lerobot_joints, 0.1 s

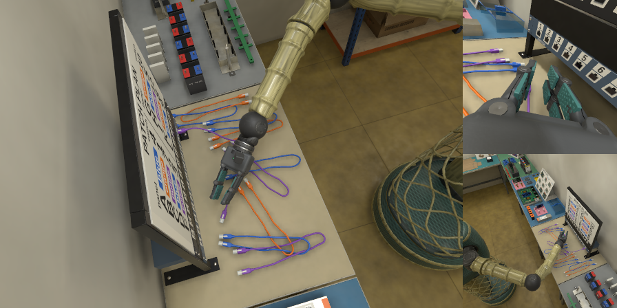R joints 88 56 72 89 -51 -2 140, 966 -292 905, 77 53 -36, 57 -82 0, 25. Torso joints 621. Base. Camera 981 39 1757, -11 -46 -88, -89 43 -12
{"j1.pos": 88.3, "j2.pos": 55.8, "j3.pos": 72.1, "j4.pos": 88.9, "j5.pos": -51.1, "j6.pos": -2.2, "j7.pos": 140.1, "grip.pos": 22, "t1.pos": 621.0, "forward.pos": 0.0, "left.pos": 0.0, "turn_left.pos": 0.0}

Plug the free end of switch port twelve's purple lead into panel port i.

{"j1.pos": 81.4, "j2.pos": 55.2, "j3.pos": 81.5, "j4.pos": 87.3, "j5.pos": -47.9, "j6.pos": -6.7, "j7.pos": 131.9, "grip.pos": 22, "t1.pos": 619.4, "forward.pos": -0.1, "left.pos": 0.0, "turn_left.pos": 0.0}
